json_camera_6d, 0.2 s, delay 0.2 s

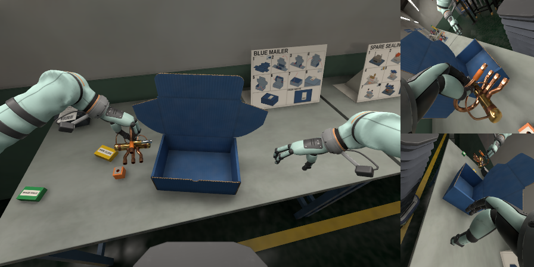R 276 92 495, 0 66 75, -94 -25 23, 66, tips 12 0 105, 18 78 106, 3 79 105. L -215 14 509, 0 67 74, -99 9 -8, 0, tips 15 -38 102, 17 -44 104, 5 -39 103. Base. Head 0 45. Camera 1443, 0 -66 -75
{"right": {"position": [0.276, 0.092, 0.495], "rotation": [-0.340, 0.708, -0.620, -0.941, -0.254, 0.225], "gripper": 0.066, "thumb": [0.012, 0.000, 0.105], "index": [0.018, 0.078, 0.106], "middle": [0.003, 0.079, 0.105]}, "left": {"position": [-0.215, 0.014, 0.509], "rotation": [0.118, 0.737, -0.666, -0.993, 0.089, -0.077], "gripper": 0.000, "thumb": [0.015, -0.038, 0.102], "index": [0.017, -0.044, 0.104], "middle": [0.005, -0.039, 0.103]}, "base": [0.000, 0.000, 0.000], "head": [0.000, 0.786]}

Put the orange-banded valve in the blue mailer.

{"right": {"position": [0.276, 0.093, 0.495], "rotation": [-0.340, 0.708, -0.619, -0.941, -0.256, 0.224], "gripper": 0.065, "thumb": [0.013, 0.001, 0.104], "index": [0.018, 0.077, 0.105], "middle": [0.003, 0.079, 0.105]}, "left": {"position": [-0.115, 0.015, 0.509], "rotation": [-0.012, 0.748, -0.664, -1.000, -0.006, 0.011], "gripper": 0.000, "thumb": [0.013, -0.059, 0.091], "index": [0.016, -0.026, 0.095], "middle": [0.004, -0.033, 0.099]}, "base": [0.000, 0.000, 0.000], "head": [-0.001, 0.786]}
